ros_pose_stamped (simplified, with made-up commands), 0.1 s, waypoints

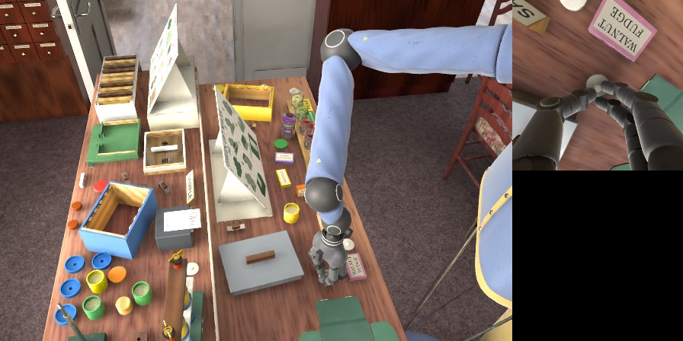R 449 14 808, 0 0 -100, -86 52 0, 0, tips 0 -13 175, 15 14 178, -15 5 176. Base. Camera 380 728 1956, 26 -65 -72, -93 -38 0
pose: {position: {x: 0.4494, y: 0.0144, z: 0.8081}, orientation: {x: 0.492, y: -0.871, z: 0.001, w: 0.000}}
gripper: {position: 0.0000}
thumb: {thumb_x: 0.0000, thumb_y: -0.0128, thumb_z: 0.1755}
index: {index_x: 0.0152, index_y: 0.0137, index_z: 0.1781}
middle: {middle_x: -0.0152, middle_y: 0.0054, middle_z: 0.1758}
base: {forward: 0.0000, left: 0.0000, turn_left: 0.000}

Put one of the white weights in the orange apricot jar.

pose: {position: {x: 0.4506, y: 0.0114, z: 0.8263}, orientation: {x: 0.492, y: -0.871, z: 0.001, w: -0.003}}
gripper: {position: 0.0009}
thumb: {thumb_x: 0.0000, thumb_y: -0.0074, thumb_z: 0.1734}
index: {index_x: 0.0152, index_y: 0.0057, index_z: 0.1751}
middle: {middle_x: -0.0152, middle_y: 0.0047, middle_z: 0.1753}
base: {forward: 0.0004, left: -0.0007, turn_left: 0.000}
